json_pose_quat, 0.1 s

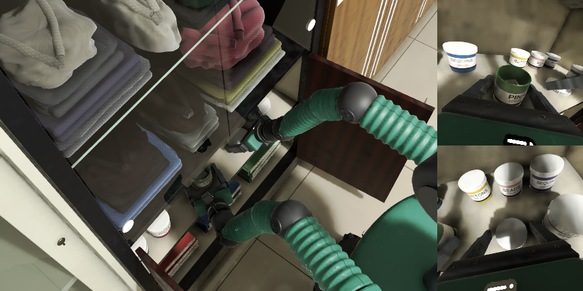R 711 -169 423, 64 5 -77, 7 -100 0, 98. L 726 12 429, 84 -45 -30, -47 -88 0, 93. Base. Camera 156 454 1858, 36 -34 -87, -78 -62 -8
{"right": {"position": [0.711, -0.169, 0.423], "rotation": [0.015, -0.939, -0.034, -0.341], "gripper": 0.098}, "left": {"position": [0.726, 0.012, 0.429], "rotation": [0.143, 0.784, -0.194, 0.572], "gripper": 0.093}, "base": [0.000, 0.000, 0.000]}

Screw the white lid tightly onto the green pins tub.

{"right": {"position": [0.712, -0.169, 0.423], "gripper": 0.058}, "left": {"position": [0.726, 0.013, 0.429], "gripper": 0.053}}
